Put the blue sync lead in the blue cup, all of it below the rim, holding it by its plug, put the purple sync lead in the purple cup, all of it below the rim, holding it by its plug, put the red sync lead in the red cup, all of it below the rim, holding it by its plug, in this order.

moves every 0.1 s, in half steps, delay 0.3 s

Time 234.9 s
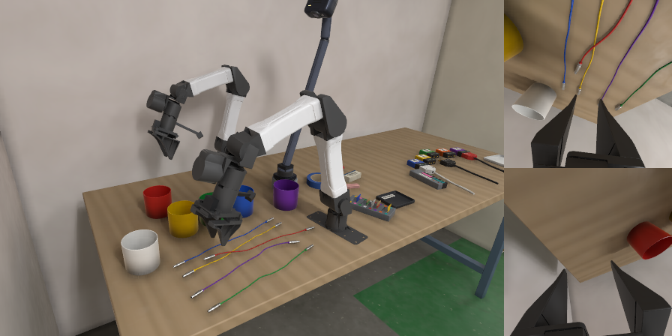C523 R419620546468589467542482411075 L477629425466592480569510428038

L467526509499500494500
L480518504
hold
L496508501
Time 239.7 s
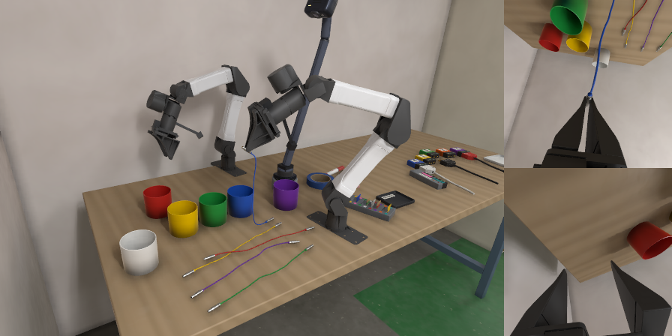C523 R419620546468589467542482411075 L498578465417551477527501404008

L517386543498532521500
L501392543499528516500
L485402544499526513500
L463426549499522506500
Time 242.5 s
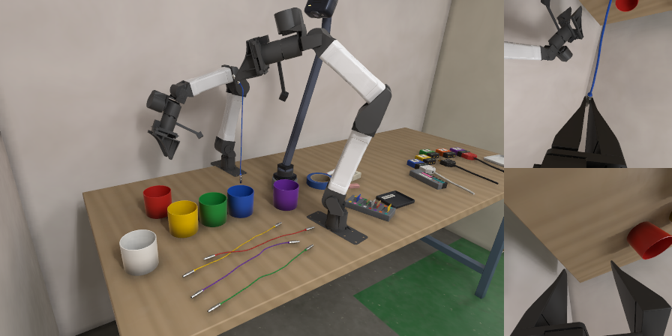C523 R419620546468589467542482411075 L487536498408529525474501403008

hold
hold
hold
hold
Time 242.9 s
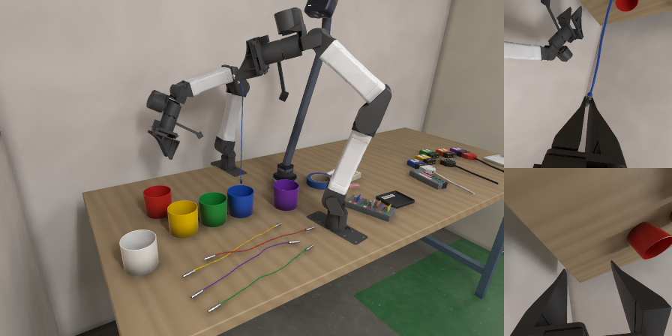C523 R419620546468589467542482411075 L487536498408529525474501403008

hold
hold
hold
L498506502
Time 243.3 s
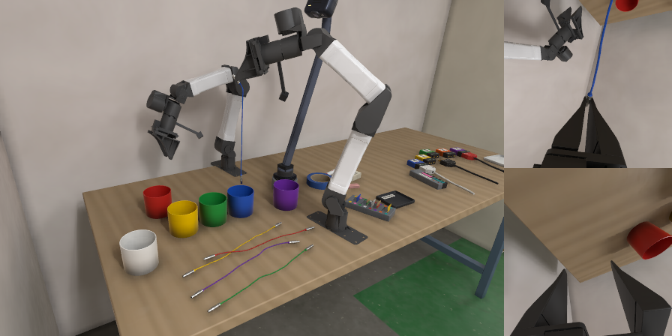C523 R419620546468589467542482411075 L487536498408529525474501403008

L498522502499502506500
L501552504498504502500
L502572502500504498500
L501584504499504496500
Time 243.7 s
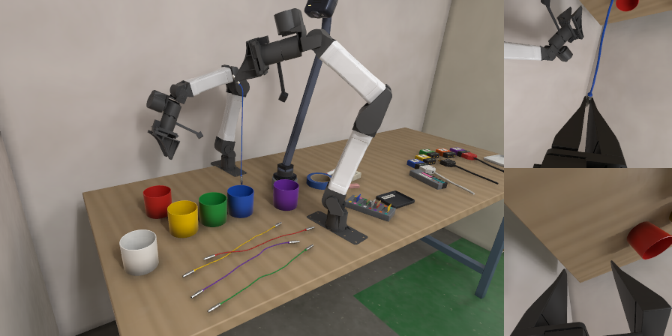C523 R419620546468589467542482411075 L487538498407529525474501403008

L500586500
L505578497498502498500
L517566492497500496500
L537544474499496496500
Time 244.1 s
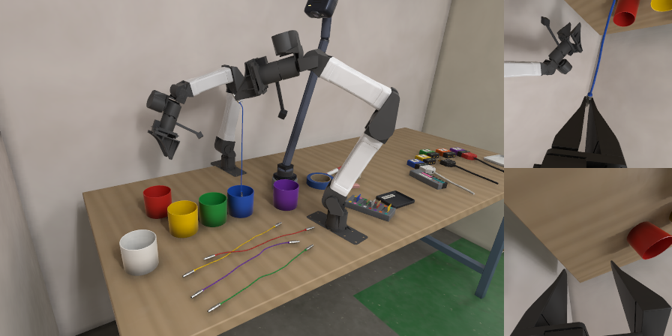C523 R419620546468589467542482411075 L487551499409531526472500404008

L559528449499492496500
L576518425499484496500
L580516406499476496500
L558518384499466494500
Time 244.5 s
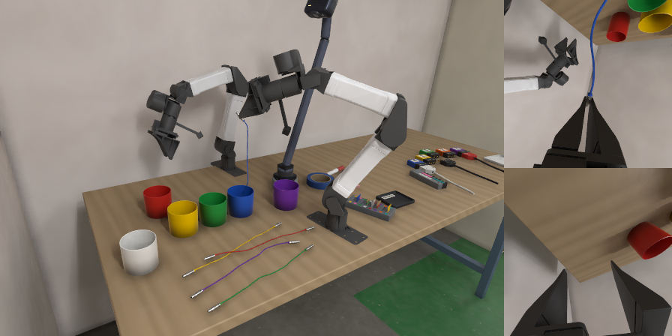C523 R419620546468589467542482411075 L491565495409534525474500403008

L524520370498458492500
L473522379500462492500
L432522398501472496500
L389522435501488496500
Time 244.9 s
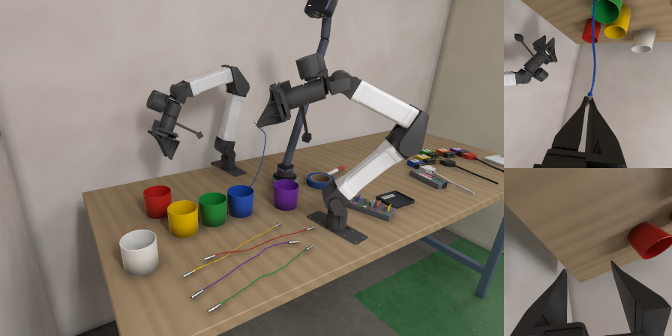C523 R419620546468589467542482411075 L503567475407536506493500400008

L370520474499500496500
L368518523499512496500
L377516566500520498500
L402510606500526500500
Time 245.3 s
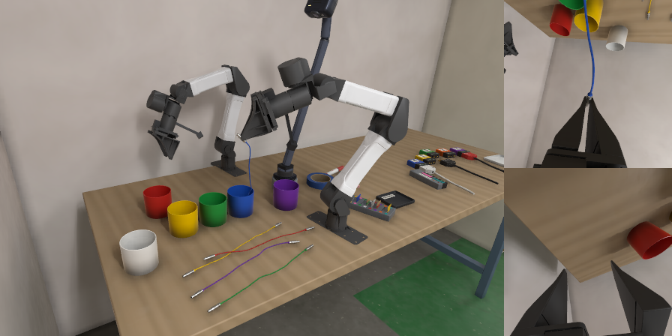C523 R419620546468589467542482411075 L489571458409540492509500400008

L431508629500528500500
L463508638500530500500
L490510639500532500500
L520512635500532498500
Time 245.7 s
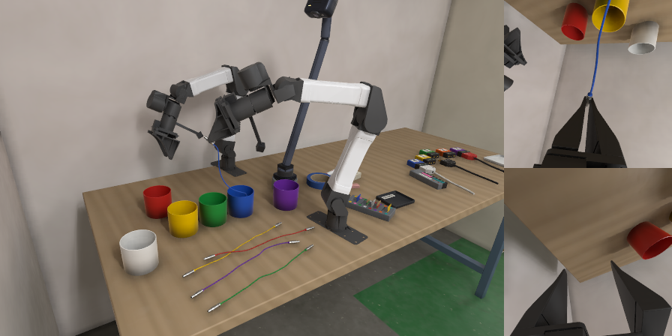C523 R419620546468589467542482411075 L469575469410543502498500400008

L548518625500530498500
L586524599499526496500
L619524569499522494500
L630518518499512496500
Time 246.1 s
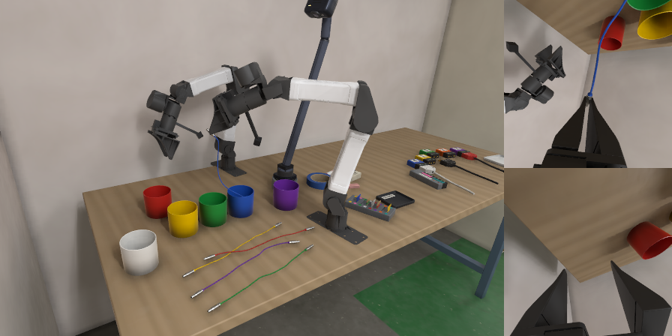C523 R419620546468589467542482411075 L468578499413544523474500404008

L622520468499500496500
L595528419499486494500
L562532387498474492500
L510538373498464490500
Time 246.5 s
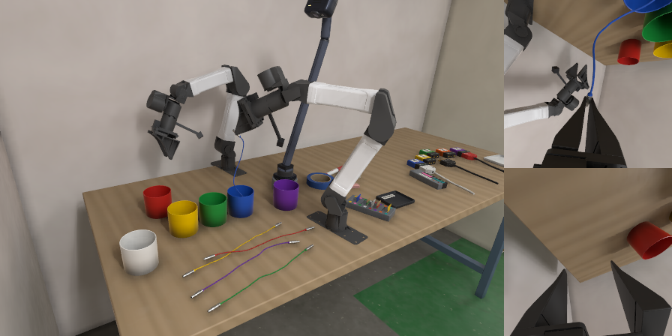C523 R419620546468589467542482411075 L489582509418547534462500408008

L466538385498462490500
L422538418498470490500
L395536454499484494500
L379530499499498496500
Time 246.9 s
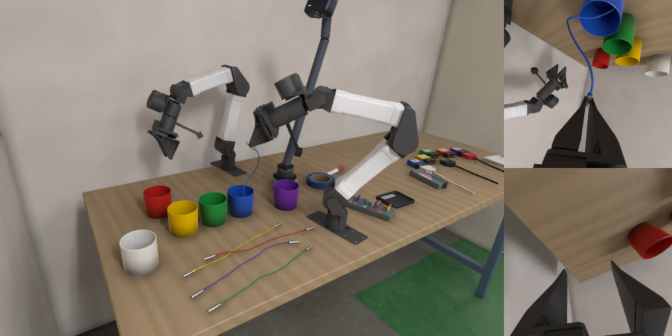C523 R419620546468589467542482411075 L498586490415549521476500403008

L380520541500510498500
L410514588500520498500
L450514625500528498500
L507514633499530496500
